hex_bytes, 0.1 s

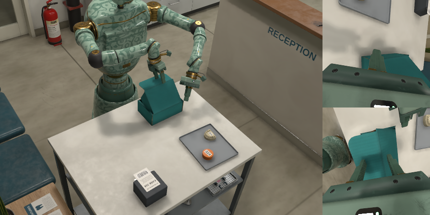R 62 1264 1545, 26 96 -6, 58 -20 -79, 57. L 215 1351 1482, -18 77 -61, -82 -46 -34, 0. Base. Camera 1466, 4 69 72, 100 -5 0

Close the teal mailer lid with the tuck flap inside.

8008008008008008007B77AF8688BC7417B27D2FFF800800800
